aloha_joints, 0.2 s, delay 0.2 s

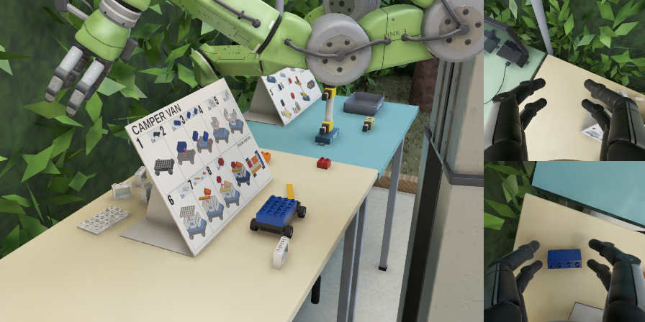R joints 28 13 23 46 144 92 -56, 493 -459 38, 0 -17 -99, -100 -3 0, 76, tips 18 -46 147, 18 46 147, -18 46 147, -18 -46 147. L joints 5 -32 96 57 147 105 -122, 580 241 378, 56 6 -82, 10 -100 0, 59, tips 18 38 147, 18 -37 147, -18 -37 147, -18 38 147. Torso joints 837. Base. Camera 187 1032 629, 13 -91 -40, -99 -14 0
[0.085, -0.564, 1.679, 0.999, 2.560, 1.824, -2.135, 0.47, 0.018, 0.038, 0.147, 0.018, -0.037, 0.147, -0.018, -0.037, 0.147, -0.018, 0.038, 0.147, 0.488, 0.233, 0.395, 0.805, 2.508, 1.613, -0.972, 0.60, 0.018, -0.046, 0.147, 0.018, 0.046, 0.147, -0.018, 0.046, 0.147, -0.018, -0.046, 0.147, 0.837, 0.000, 0.000, 0.000]

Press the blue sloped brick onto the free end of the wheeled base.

[0.085, -0.565, 1.679, 1.000, 2.560, 1.824, -2.135, 0.47, 0.018, 0.038, 0.147, 0.018, -0.038, 0.147, -0.018, -0.038, 0.147, -0.018, 0.038, 0.147, 0.487, 0.272, 0.339, 0.764, 2.536, 1.536, -0.927, 0.60, 0.018, -0.046, 0.147, 0.018, 0.046, 0.147, -0.018, 0.046, 0.147, -0.018, -0.046, 0.147, 0.837, 0.000, 0.000, 0.000]
